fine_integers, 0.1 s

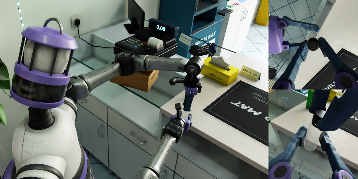R 585 332 53, 44 84 -31, 89 -46 0, 32. L 588 334 114, 0 -2 -100, 7 100 -2, 25. Camera 274 -612 877, 6 81 -58, 100 -4 4
58529,33201,5335,-18319,-11068,-13299,3237,58755,33417,11399,-1099,-31370,278,2502

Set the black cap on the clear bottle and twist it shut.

58474,33005,5440,-18255,-11129,-13256,6447,58721,33611,11304,-1226,-31419,14,1731
